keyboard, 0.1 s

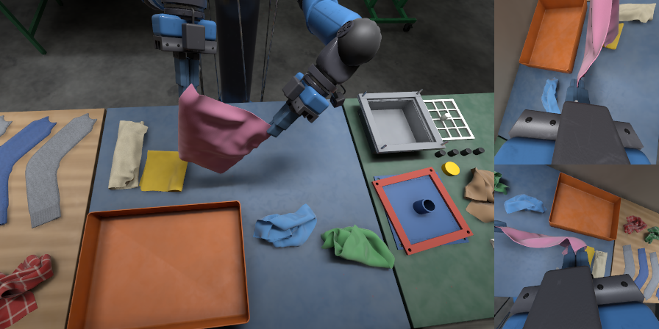R -94 345 288, -5 79 -62, -84 -36 -40, 5. L 86 435 272, -56 74 -37, -15 35 93, 2. Base. Camera 704, 5 92 39, 100 -6 0

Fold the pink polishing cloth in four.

R> a1 f2 w2 i1 q3 j2 x5 L> d3 r2 w3 l1 x2
